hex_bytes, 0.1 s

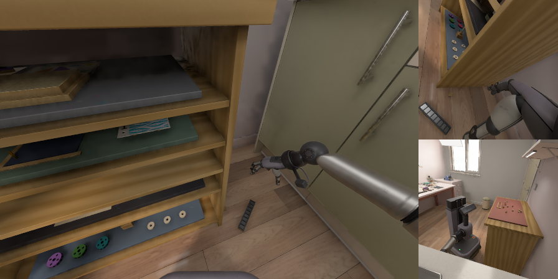R 216 482 344, 0 100 0, -84 0 55, 81, tips 13 -11 103, 20 89 104, 5 90 105, -8 34 55. Base. Head 0 40. Camera 832, 0 64 76, 100 0 0

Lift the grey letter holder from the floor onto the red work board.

7FF80282E800800800000800800800800800800800800800800800800800800800800800
